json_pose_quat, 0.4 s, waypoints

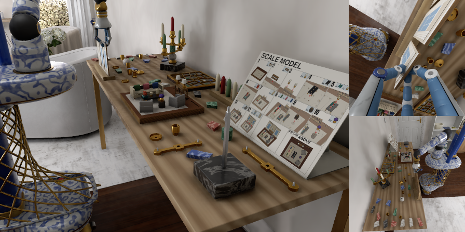R 426 333 956, 0 0 -100, 100 -1 0, 1, tips 0 -10 146, 5 6 144, -6 6 143. Base. Camera 147 -1327 1231, 36 84 -40, 92 -39 0
{"arm": {"position": [0.426, 0.333, 0.956], "rotation": [0.002, 0.709, 0.705, -0.001], "gripper": 0.001, "thumb": [0.000, -0.010, 0.146], "index": [0.005, 0.006, 0.144], "middle": [-0.006, 0.006, 0.143]}, "base": [0.000, 0.000, 0.000]}

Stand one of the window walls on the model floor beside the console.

{"arm": {"position": [0.427, 0.333, 0.966], "rotation": [0.002, 0.709, 0.705, 0.000], "gripper": 0.003, "thumb": [0.000, 0.008, 0.135], "index": [-0.008, -0.008, 0.134], "middle": [0.006, -0.007, 0.134]}}
